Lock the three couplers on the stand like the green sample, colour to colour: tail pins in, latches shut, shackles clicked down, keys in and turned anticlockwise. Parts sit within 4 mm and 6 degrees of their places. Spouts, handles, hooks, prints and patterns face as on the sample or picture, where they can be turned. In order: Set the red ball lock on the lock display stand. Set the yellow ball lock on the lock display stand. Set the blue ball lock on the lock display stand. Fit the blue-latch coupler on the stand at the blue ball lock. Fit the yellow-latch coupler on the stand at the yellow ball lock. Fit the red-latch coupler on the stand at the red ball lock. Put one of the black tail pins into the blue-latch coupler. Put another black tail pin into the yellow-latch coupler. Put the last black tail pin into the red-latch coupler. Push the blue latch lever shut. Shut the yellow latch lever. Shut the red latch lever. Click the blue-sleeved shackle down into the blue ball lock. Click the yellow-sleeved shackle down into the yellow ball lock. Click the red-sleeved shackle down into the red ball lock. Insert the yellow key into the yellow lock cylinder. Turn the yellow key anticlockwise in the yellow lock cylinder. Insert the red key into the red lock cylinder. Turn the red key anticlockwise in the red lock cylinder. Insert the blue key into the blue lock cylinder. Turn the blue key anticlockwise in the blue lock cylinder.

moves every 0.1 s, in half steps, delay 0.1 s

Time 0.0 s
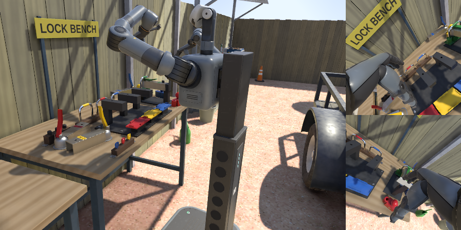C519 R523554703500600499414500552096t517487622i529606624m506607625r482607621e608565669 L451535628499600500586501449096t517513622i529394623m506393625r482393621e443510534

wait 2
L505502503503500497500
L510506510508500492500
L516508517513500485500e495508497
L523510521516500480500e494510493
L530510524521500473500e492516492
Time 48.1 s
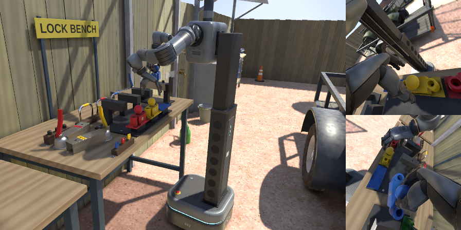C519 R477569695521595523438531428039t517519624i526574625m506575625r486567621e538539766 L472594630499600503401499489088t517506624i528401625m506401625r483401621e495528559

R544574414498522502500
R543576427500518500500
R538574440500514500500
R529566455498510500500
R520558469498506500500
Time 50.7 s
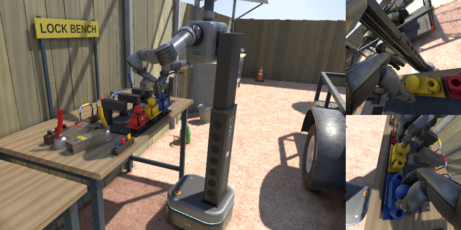C519 R489609672522596518424529441039t516519623i526574625m506575625r486567621e544556754 L472594630499600503401499488088t517506624i528401625m506401625r483401621e495528559

Rt500499500i500502500m500502500r500502500 L452498461497470497500
Rt500499500i500502500m500502500r500503500 L446496459497458495500
Rt500499500i500502500m500503500r500503500 L446496459496448493500
R502500500t500495500i500505500m500505500r499507500 L448496460496442493500
Rt500491500i501509500m500509500r499512500 L450496462494440493500
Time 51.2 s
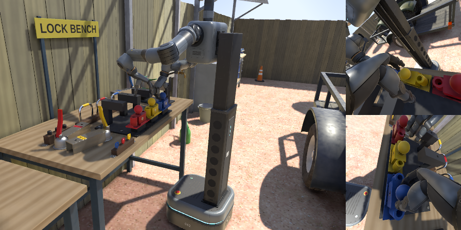C519 R489609672522596519424529441045t516516624i526577625m506578625r485570621e544556755 L458593620504600501412503452088t517506624i528401625m506401625r483401621e499527556

R500496500t500493500i501507500m500506500r499512500 L453496463494440493500
R500478500t500496500r499510500 L456498467496440493500
R500456502t501500500 L459498470496440493500
R499432506 L460498470494440493500
R495412513 L460496470494440493500
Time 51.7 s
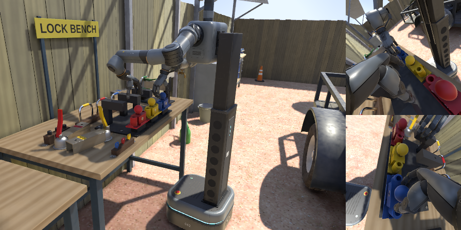C519 R489603672522596518424529441059t517509624i527584625m506585625r484584621e543554756 L446592610511599501453506412088t517506624i528401625m506401625r483401621e505528555

R487400532498500500500 L462496468494442493500
R477396552498500502500 L460498468496442493500e519492492
R468402569498500502500i500499500 L460498470496440493500e517492492
R465408580497500505500 L459496470494440493500
R462416584495500505500 L460496468494442493500
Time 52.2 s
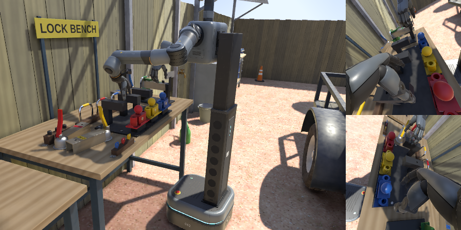C519 R483576685520597516424526441059t517509624i527584625m506585625r484584621e542545765 L435592602517598504509503400088t517506624i528401625m506401625r483401621e510527553

R461420591495500505500 L458496466494440493500
R466426596497500505500 L455496465494442493500
R471432601497500505500 L452496461497444495500
R481438607495500505500 L453498463497450495500
R494448612494500508500 L458498466497456495500e491486498
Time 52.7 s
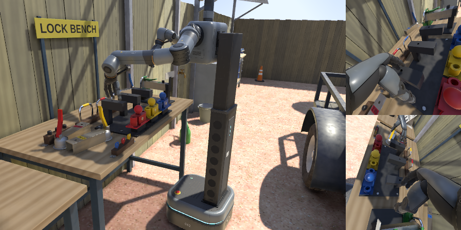C519 R475556711514598512423518439058t517509624i527584625m506585625r484584621e550535777 L423591592520597510559497419088t517506624i528401625m506401625r483401621e511526552

R510460619494500508500 L458496468495466497500
R529476619495500505500 L464496469496474499500
R550494612495500505500 L472496477498484498500
R566510602495500507500 L480498482500490500500
R579524589495500505500 L488498490
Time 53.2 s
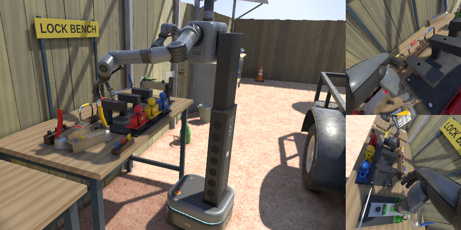C519 R484549744506600505422508438058t517509624i527584625m506585625r484584621e577532785 L412590584520597513578493438088t517506624i528401625m506401625r483401621e507524553

R588532574495500505500 L497500497500498500500
R596538562497500505500e634502476
R598542552497500503500e622510460
R596546544497500503500
R597550540497500503500
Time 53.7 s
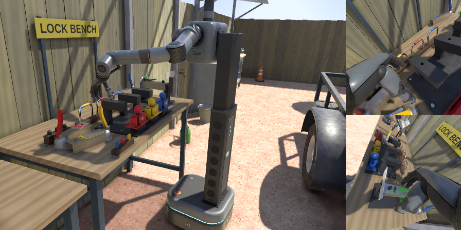C519 R507558760501600502421502438058t517509624i527584625m506585625r484584621e612534776 L412590584520597513579493439088t517506624i528401625m506401625r483401621e507524553

R591546533 L500500500
R582542527498502500500
R566536520
R555530516
R540522512500500498500
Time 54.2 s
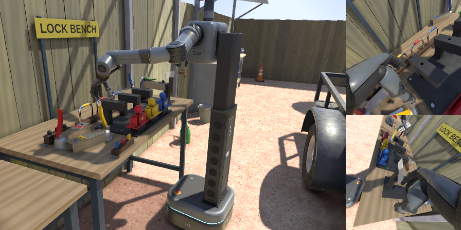C519 R530569767499600500421499439058t517509624i527584625m506585625r484584621e632537760 L412590584520597513579493439088t517506624i528401625m506401625r483401621e507524553

R526516508
R513508505
R504502501
hold
hold
B500500498
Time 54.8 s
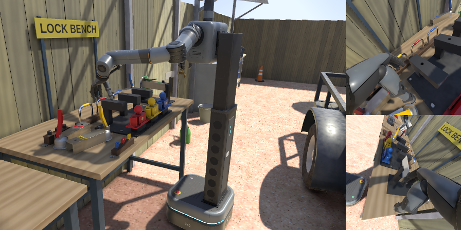C519 R535572769499600500421499439058t517509624i527584625m506585625r484584621e634538757 L412590584520597513579493439088t517506624i528401625m506401625r483401621e507524553

B500500492
B501500482
B502500472
B502500463
L499500504 B503500456
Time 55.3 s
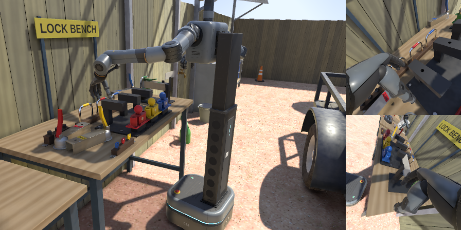C519 R542572771500600500417500445058t517509624i527584625m506585625r484584621e640538752 L406590596520597512574493433088t517506624i528401625m506401625r483401621e499524558

R502500502 B503500449
B503500443
L500498502 B503500436
R502500500 L500498502 B504500430
B505500426
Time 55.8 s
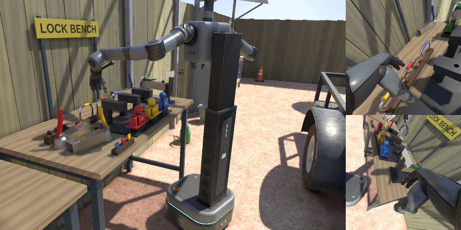C519 R567572775499600500406499465058t517509624i527584625m506585625r484584621e658538734 L395590635523597507557493418088t517506624i528401625m506401625r483401621e476524577

B505500423
B505500420
R502500500 L500500502500502500500 B505500418
B505500417
B504500417
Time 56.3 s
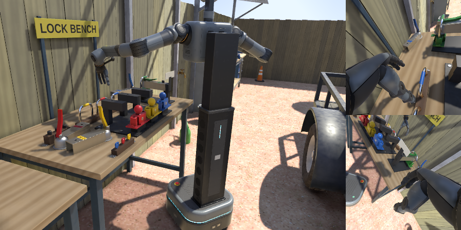C519 R599572772499600500400499494058t517509624i527584625m506585625r484584621e674538706 L393590690524597500530493405088t517506624i528401625m506401625r483401621e454524611

B504500419
B505500422
B505500426
B504500429
L500500498 B504500434
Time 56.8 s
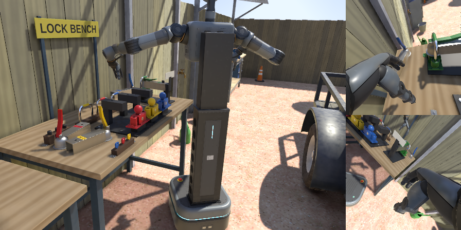C519 R628572760499600500403499523058t517509624i527584625m506585625r484584621e681538675 L407590740523597493501492400088t517506624i528401625m506401625r483401621e443524647

B504500441
R500500500 B503500449
B503500456
L498500498 B502500464
R498500500 L498500498 B502500472
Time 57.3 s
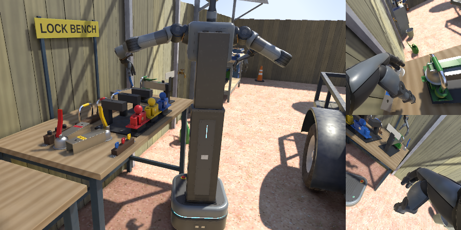C519 R646572748499600500409499542058t517509624i527584625m506585625r484584621e681538655 L425590771521597488481492402088t517506624i528401625m506401625r483401621e441524671

B501500481
L500500498500498500500 B501500491
R498498500 L497500497
hold
hold
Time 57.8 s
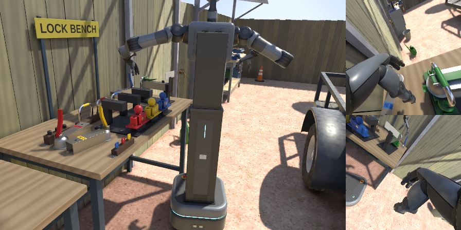C519 R647572746500600500410499544058t517509624i527584625m506585625r484584621e680538652 L427590775521597488480492402088t517506624i528401625m506401625r483401621e441524676

hold
hold
hold
L482510494498494500500
L461522490498484500500
L446530488496472501500
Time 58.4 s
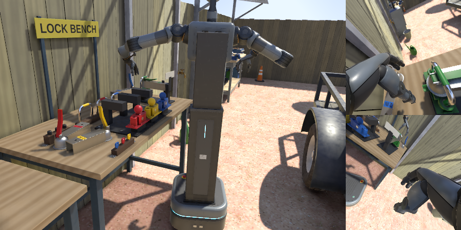C519 R647572746500600500410499544058t517509624i527584625m506585625r484584621e680538652 L425592774521597488483491402088t517506624i528401625m506401625r483401621e442525676

L440534487494462501500
L438538489494454501500
L439538491492448502500
L442534499492446502500
L446534506492446502500
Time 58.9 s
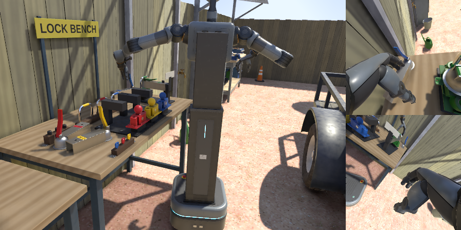C519 R647572746500600500410499544058t517509624i527584625m506585625r484584621e680538652 L408601771524597491523486404088t517506624i528401625m506401625r483401621e442526677

L451536517492448502500e497504531
L458534532492450502500e499512543
L473528545494456501500e503520549
L487526552497464503500
L493526549497474503500
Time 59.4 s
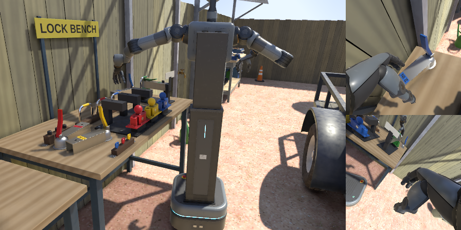C519 R647572746500600500410499544058t517509624i527584625m506585625r484584621e680538652 L398610779527596497563480425088t517506624i528401625m506401625r483401621e442531688

L495528540497482503500
L497528525498490502500
L499522513500496500500
L501514504
hold
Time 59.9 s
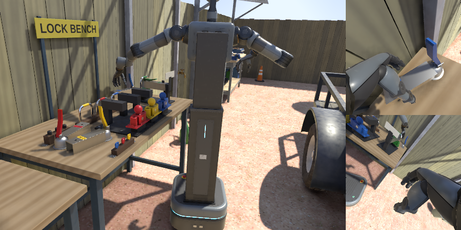C519 R647572746500600500410499544058t517509624i527584625m506585625r484584621e680538652 L397617787526596498572479434088t517506624i528401625m506401625r483401621e445536697

hold
L500498500
hold
hold
hold
L508514510t500495500i500504500m500504500r500505500
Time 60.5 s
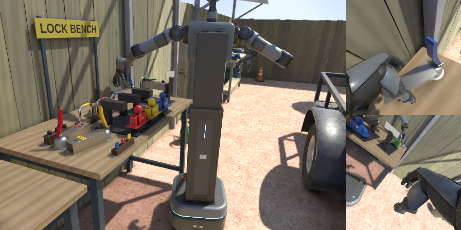C519 R647572746500600500410499544058t517509624i527584625m506585625r484584621e680538652 L397617787526596499572479433088t517506624i528401625m506401625r483401621e445536697

L517530521
L523544528r500505500
L523550528t500496500i500503500m500504500r500505500
L519548522t500496500i500503500m500504500r500505500
L514540515t500495500i500503500m500504500r500505500
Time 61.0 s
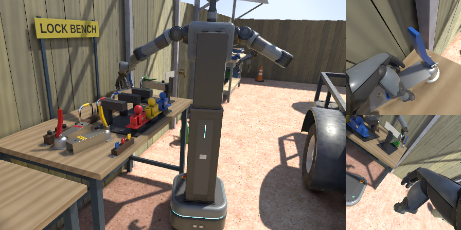C519 R647572746500600500410499544058t517509624i527584625m506585625r484584621e680538652 L402628793526596498572479433075t517499624i528407625m506407625r483409621e450543705

L508528508500500502500t500496500i500503500m500504500r500505500
L503518503t500496500i500503500m500505500r500505500
L500510500t500496500i500503500r500505500
L500502502t500496500i500503500m500505500r500505500
Lt500496500i500503500m500505500r500505500
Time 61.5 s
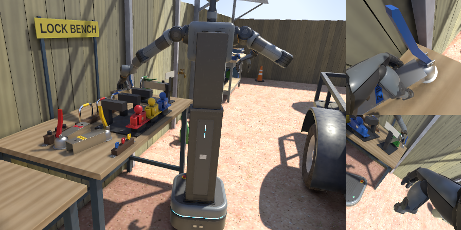C519 R647572746500600500410499544058t517509624i527584625m506585625r484584621e680538652 L403633794526597498572480433063t517492624i527412625m506414625r484417621e453546708

Lt500496500i500503500m500505500r500505500
Lt500496500i500503500m500505500r500501500
Lt500501500i500504500m500502500
Lm500500499r500499500
Li500504500
L500496498i500504500
L500480500t500495500i500502500m500502500r500501500
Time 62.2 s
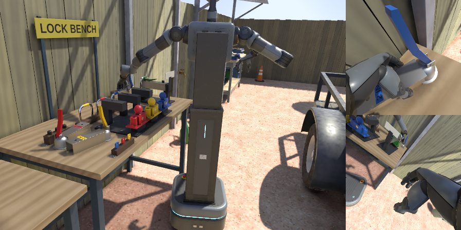C519 R647572746500600500410499544058t517509624i527584625m506585625r484584621e680538652 L403633794526597498572480433059t517492624i527417625m506416624r484417621e452546708

L504460501500502500500t501481498i499509499m500506499r500502500
L515438505500506500500t502469495i499516498m500509499r500504500
L531422509500508500500t502466493i499519497m500510498r500505499
L556414520500514498500t502472492i498520496m500511498r500505499e472458467
L578418528500518498500t502482493i499515496m500514498r500505500e477460479
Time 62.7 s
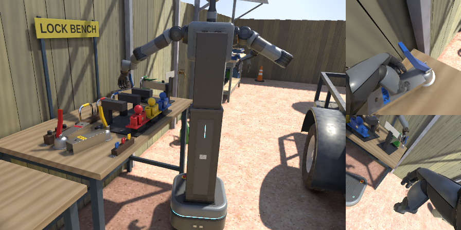C519 R647572746500600500410500544058t517509624i527584625m506585625r484584621e681538652 L408618796525597497569480430016t518462619i525433623m506425623r485421621e446538700

L592430535498522498500t501489496i499512497m500513498r500504500
L601440541500526498500t498517508i501491503m500499502r500503501
L606448536500530498500t497517509m500499503r500504500
L607456529500532498500t498513507i501489503m500500503r500504500
L612460524500534498500t499501502m500503501r500505500
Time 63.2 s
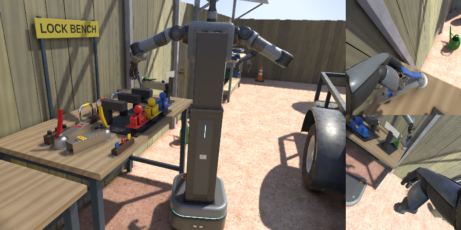C519 R647572746500600500410500544058t517509624i527584625m506585625r484584621e680537652 L434601804524597491550479416017t517466623i526431624m506433624r485427621e444533700

L615466517500534498500t500496500m500505500r500505500
L617470511502536498500t500495500m500505500r500504500
L618474504500538498500t500496500m500505500r500505500e499494515
L616478498500538498500t500496500m500505500r500504500e502498518
L616482495500538498500t500496500m500505500r500504500e504502520
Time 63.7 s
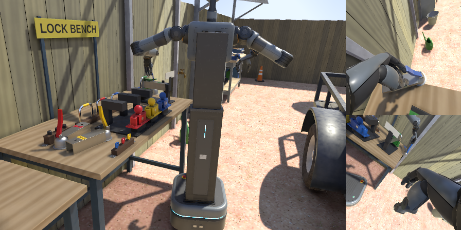C519 R647572746500600500410500544058t517509624i527584625m506585625r484584621e680538652 L465593807520596483520479404011t517462624i526429625m506440625r486434621e444532704

L617486490500538498500t500496500m500505500r500505500
L616488486500538498500m500505500
L615490484500538498500t500497499i500503500m500501500r500505500
L617490484500538498500t502485494i499511498m500505498r500505500
L619490482500536498500t499500500i500502500m500503500r500502500
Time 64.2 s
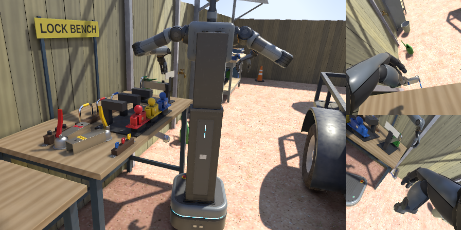C519 R647572746500600500410500544058t517509624i527584625m506585625r484584621e680538652 L500589803513596476481478404000t517455623i525432624m506446625r486441621e447535711

L619492482500532498500t500502501i500504500m500503500r500505500
L619492482500532498500i500502501r500505500
L619490482500530498500
L617490482500526498500i500505500r500504500
L613490483500522498500t499501500i500505500r500502500
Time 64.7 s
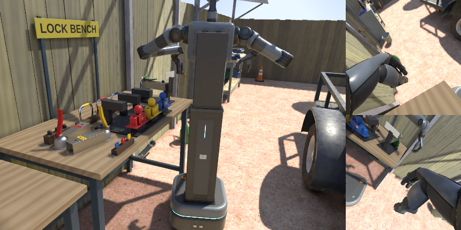C519 R647572746500600500410500544058t517509624i527584625m506585625r484584621e680538652 L529587798507596473456478413000t518456623i525437625m506448625r487447621e457542723

L605492485500518500500i500505500
L591492486500514500500i500505500
L575494487500510498500i499505500
L559496491502506498500i499506500
L543496492t500498499i500502499m500501499
